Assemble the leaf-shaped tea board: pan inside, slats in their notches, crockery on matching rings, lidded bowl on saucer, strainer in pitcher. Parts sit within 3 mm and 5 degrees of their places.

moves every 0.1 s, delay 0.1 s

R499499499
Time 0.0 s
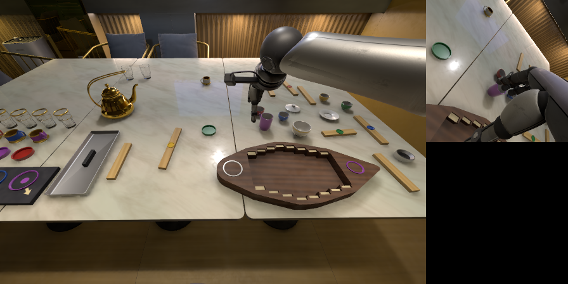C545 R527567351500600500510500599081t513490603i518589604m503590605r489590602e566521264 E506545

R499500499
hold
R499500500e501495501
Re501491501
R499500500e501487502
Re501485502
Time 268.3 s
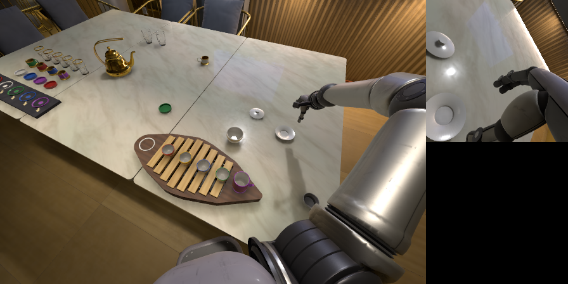C555 R590629377501600501515499599073t512497604i519581605m504583605r492532556e577542293 E485555

Rt501485496i501513496m500512498r499501507
Rt500489496i501512495m500508499r499502507
Ri501512494m500506499r499503507
Ri500509494m500505499r500503507
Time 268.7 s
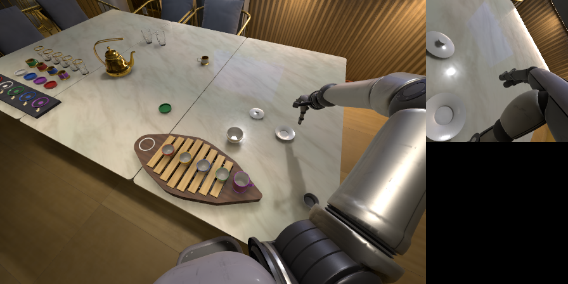C555 R590629377501600501515499599081t514484601i519598600m504597603r491534565e577542293 E485555

Ri500506496m500505499r500504507
Rr500504507
Ri501504497m500503500r500505507
Rr500505507
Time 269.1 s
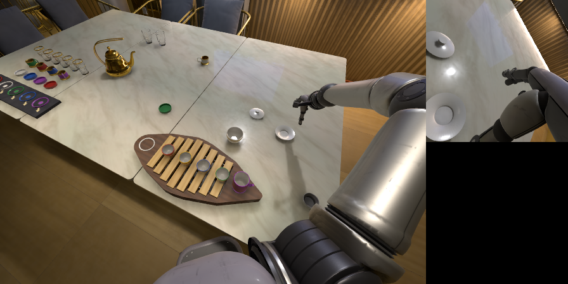C555 R590629377501600501515499599081t513480599i519604597m504603602r490538573e577542293 E485555

Rr500506506
Ri500503498r500507506
Rr500507506
R499501499r500508506
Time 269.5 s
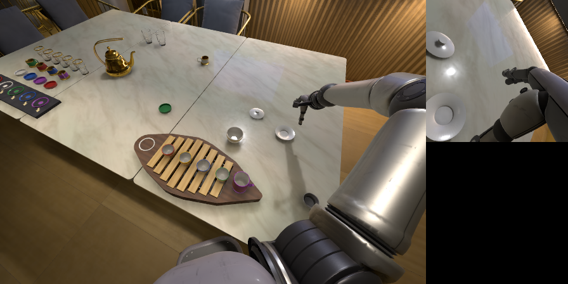C555 R590629377501600501515499599081t513479599i520605596m504604602r490546581e577542293 E485555

R498509500r500509505
R495520501r500509505
R493536503r500510504
R491550504r499510504
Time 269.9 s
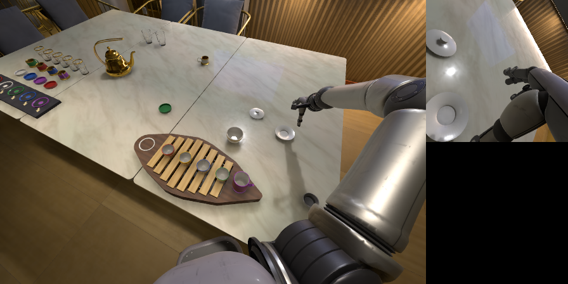C555 R589632378501600501515499599081t513479599i520607595m504604602r490556588e577544294 E485555

R492558503500499501500r499511503
R494559502r499510503
R497550500r500508502
R499538499r500506502
